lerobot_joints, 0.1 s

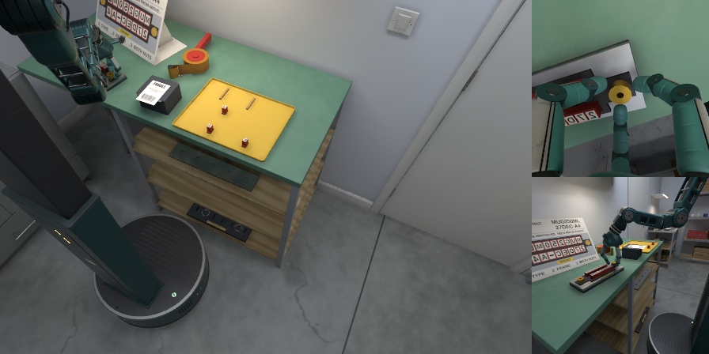R joints -44 16 86 -8 -63 -168, 425 310 944, 1 0 -100, -84 -54 -1, 36, tips 0 -27 152, 22 13 152, -23 13 152. Torso joints 836. Base. Camera -304 -685 1836, 53 21 -82, 43 -90 5
{"j1.pos": -43.7, "j2.pos": 16.3, "j3.pos": 86.0, "j4.pos": -8.0, "j5.pos": -62.8, "j6.pos": -168.0, "grip.pos": 25, "thumb_x.pos": 0.0, "thumb_y.pos": -26.9, "thumb_z.pos": 152.1, "index_x.pos": 22.4, "index_y.pos": 12.9, "index_z.pos": 152.1, "middle_x.pos": -23.2, "middle_y.pos": 13.4, "middle_z.pos": 152.2, "t1.pos": 836.0, "forward.pos": 0.0, "left.pos": 0.0, "turn_left.pos": 0.0}

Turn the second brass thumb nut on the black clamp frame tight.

{"j1.pos": -43.7, "j2.pos": 16.3, "j3.pos": 86.0, "j4.pos": -8.0, "j5.pos": -62.8, "j6.pos": -167.8, "grip.pos": 23, "thumb_x.pos": 0.0, "thumb_y.pos": -24.9, "thumb_z.pos": 152.1, "index_x.pos": 20.4, "index_y.pos": 11.9, "index_z.pos": 152.1, "middle_x.pos": -21.2, "middle_y.pos": 12.4, "middle_z.pos": 152.2, "t1.pos": 836.0, "forward.pos": 0.0, "left.pos": 0.0, "turn_left.pos": 0.0}
